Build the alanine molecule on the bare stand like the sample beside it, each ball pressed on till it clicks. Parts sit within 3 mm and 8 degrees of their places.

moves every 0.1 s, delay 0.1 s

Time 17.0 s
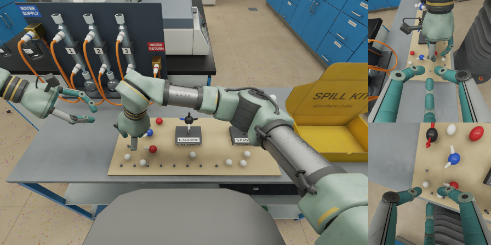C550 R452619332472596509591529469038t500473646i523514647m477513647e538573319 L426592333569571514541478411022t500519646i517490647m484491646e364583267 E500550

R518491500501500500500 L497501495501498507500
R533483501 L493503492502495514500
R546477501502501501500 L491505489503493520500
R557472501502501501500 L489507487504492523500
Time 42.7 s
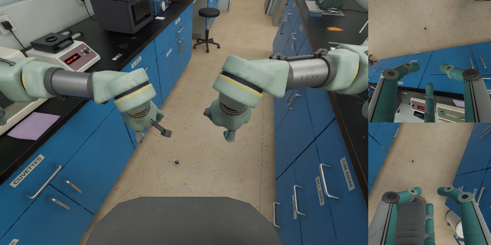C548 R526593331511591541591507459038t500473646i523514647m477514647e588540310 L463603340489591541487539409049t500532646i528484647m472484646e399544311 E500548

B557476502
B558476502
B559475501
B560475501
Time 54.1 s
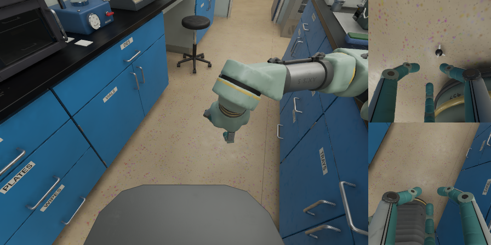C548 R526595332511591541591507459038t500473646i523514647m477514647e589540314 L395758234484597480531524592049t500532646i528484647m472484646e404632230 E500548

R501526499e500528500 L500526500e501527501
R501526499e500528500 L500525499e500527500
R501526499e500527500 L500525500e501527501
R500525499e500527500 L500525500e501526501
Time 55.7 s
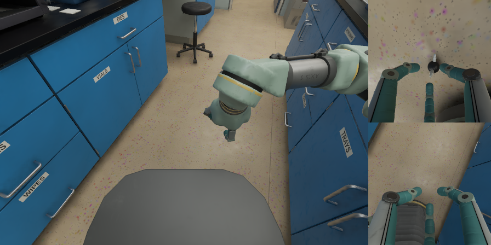C548 R526592332511591541591507459038t500473646i523514647m477514647e589540314 L395756234484597480531524592049t500532646i528484647m472484646e401631229 E500548

R500500500
hold
hold
hold
hold
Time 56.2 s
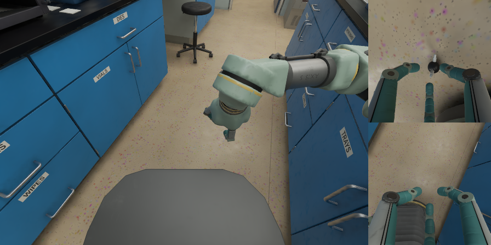C548 R526593332511591541591507459038t500473646i523514647m477514647e589540314 L395756234484597480531524592049t500532646i528484647m472484646e401631229 E500548

R501503499e500505500 L500503500e501504501
R501510499e500512500 L500510500e501512501
R501518499e500519500 L501518500e501519501
R500520499e500521500 L501520500e499521500
R500514499e500516500 L500514500e499516500
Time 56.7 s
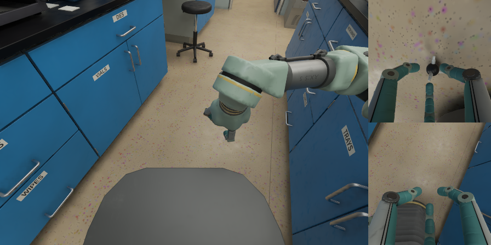C548 R526593332511591541591507459038t500473646i523514647m477514647e589539314 L395757234484597480531524592049t500532646i528484647m472484646e401630229 E500548

hold
hold
hold
hold
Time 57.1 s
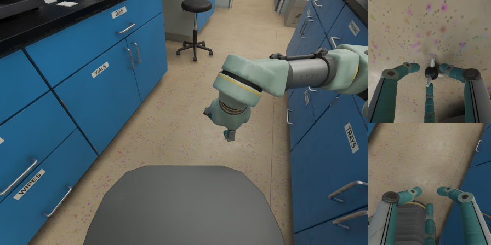C548 R526593332511591541591507459038t500473646i523514647m477514647e589540314 L395756234484597480531524592049t500532646i528484647m472484646e401631229 E500548

Lt500499500i499500500
L501501499t500498499i497502499m502502499
L503502498t500493498i491505497m508505498
L504504496t500498500i497502499m502501500
L504505496t500502501i503498501m499499501
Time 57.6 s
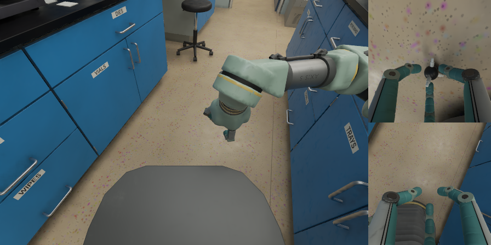C548 R526593332511591541591507459038t500473646i523514647m477514647e589540314 L395757233484597480531524592039t500528645i523487645m476486645e402632229 E500548

L503507497
L502508498
L501507499
L501505499
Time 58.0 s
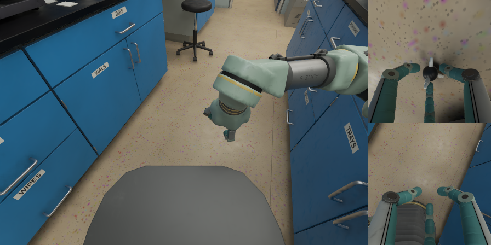C548 R526593332511591541591507459038t500473646i523514647m477514647e589540314 L396760232484597480531524592046t500531646i527484646m474485646e406633230 E500548

hold
hold
hold
Lt500496500i497502500m503502500
Lt500488500i490506500m510506500
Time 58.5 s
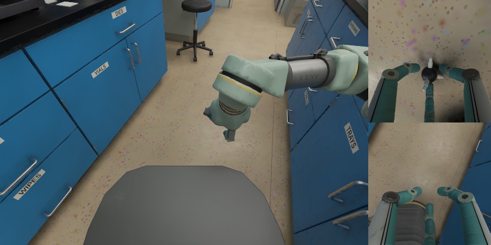C548 R526593332511591541591507459038t500473646i523514647m477514647e589540314 L396761232484597480531524592046t500531646i527484646m474485646e409635232 E500548

L500499500t500498500i498501500m501501500
Lt500494498i492505497m508504497
Lt500499500i495503500m501500500
Lt500501501i499500501m499499501
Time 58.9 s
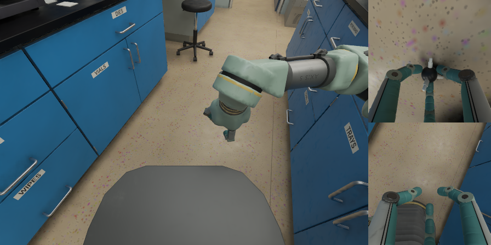C548 R526593332511591541591507459038t500473646i523514647m477514647e589540314 L396761232484597480531524592033t500525646i521488646m479488646e409635232 E500548

Lt500497499i495502498m505503498
Lt500491496i489507494m512507494
Lt500493497i492505496m509505496
Lt500493497i491505496m510505496
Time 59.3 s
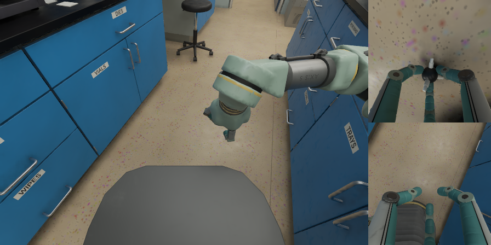C548 R526593332511591541591507459038t500473646i523514647m477514647e589540314 L396761232484597480531524592029t500523646i519489646m480489646e409635232 E500548

Lt500492497i490505496m510506496
Li490505495
Li489505495m511506495
Lt500491497
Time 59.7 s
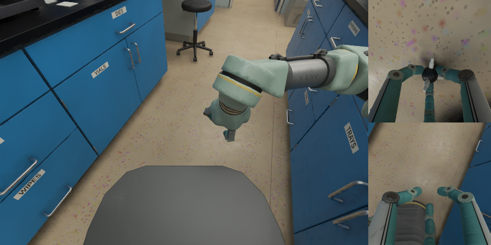C548 R526593332511591541591507459038t500473646i523514647m477514647e589540314 L396761232484597480531524592029t500523646i519489646m480489646e409635232 E500548

Lm511507495
Lt500491496m512507494
Li488506494
L500499501t500490496m513507494
hold
Lt500490496i487507494m513508494
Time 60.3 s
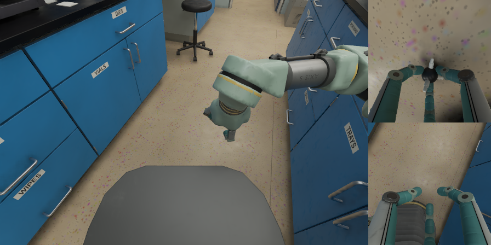C548 R526593332511591541591507459038t500473646i523514647m477514647e589540314 L396761232484597480531524592028t500522646i519489645m481489645e409635232 E500548

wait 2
R500498499 L500498500t500489495i486507493m514508493
R500495499e500497500 L500495500m515509493e499496500
R500491499e500492500 L500491500e499492500
R501485500e500487500 L500485500e500486501
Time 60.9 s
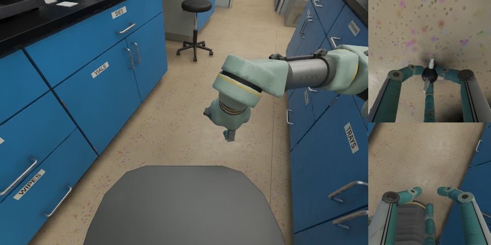C548 R526593332511591541591507459038t500473646i523514647m477514647e589540314 L396761233484597480531524592028t500522645i519489645m481489645e409635232 E500548

R501481500e501482500 L501480500e501481501
R501476499e501477500 L500475500e500476500
R500471499e500473500 L501470500e496472498
R500466499e500470500 L500466500e490468495
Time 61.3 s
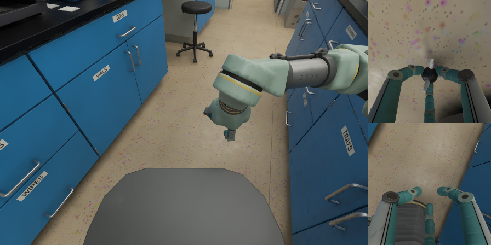C548 R526593332511591541591507459038t500473646i523514647m477514647e589540314 L396761233484597480531524592028t500522645i519489645m481489646e408635232 E500548

R500465499e500469500 L500465500e488467494
R500468499e500471500 L500468500e493470497
R501471499e500473500 L500471500e498472499
R501472499e500474500 L501472500e500473500
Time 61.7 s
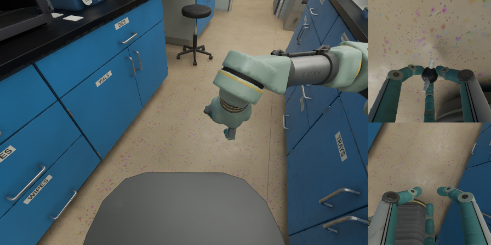C548 R526591332511591541591507459038t500473646i523514647m477514647e589539314 L396759233484597480531524592028t500522645i519489645m481489646e405633230 E500548

R501473500e500475500 L501473500e502474501
R500473499e500474500 L501472499e501473501
R500472499e500473500 L500471499e500473501
R500472499e500473500 L500472500e501473501
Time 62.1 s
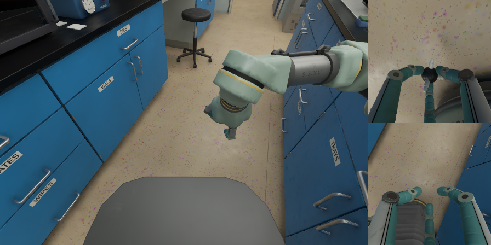C548 R526591332511591541591507459038t500473646i523514647m477514647e589539314 L396759232484597480531524592028t500522645i519489645m481489646e405633230 E500548

R501473499e500474500 L500473500e502474501
R501472499e500474500 L501472500e500474500
R501473499e500475500 L501472500e500474501
R500473499e500475500 L500472500e501474501
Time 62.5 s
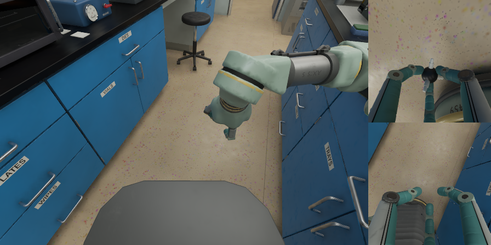C548 R526591332511591541591507459038t500473646i523514647m477514647e589539313 L397759233484597480531524592028t500522645i519489645m481489646e405633230 E500548

R500472499e500474500 L500472499e501473501
R500473499e500474500 L500473500e503474502
R501471499e500473500 L500472500e500473501
R501473499e500475500 L500473500e502474501
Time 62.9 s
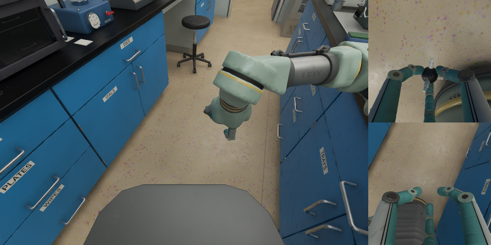C548 R526591332511591541591507459038t500473646i523514647m477514647e589539313 L397759232484597480531524592028t500522645i519489645m481489646e405633230 E500548

R501472499e500474500 L500472500e500474500
R500473499e500474500 L500472499e500474500
R500472499e500474500 L500472499e500474501
R500472499e500474500 L500471500e499473500
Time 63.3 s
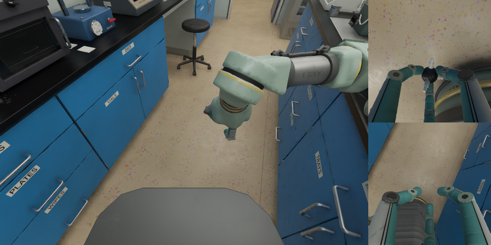C548 R526591332511591541591507459038t500473646i523514647m477514647e589539313 L397759233484597480531524592028t500522645i519489645m481489646e405633230 E500548

R501472499e500474500 L500472500e501474501
R501473499e500474500 L500473500e502474501
R501473499e500474500 L501473499e501474501
R500473499e500475500 L501473500e500474501
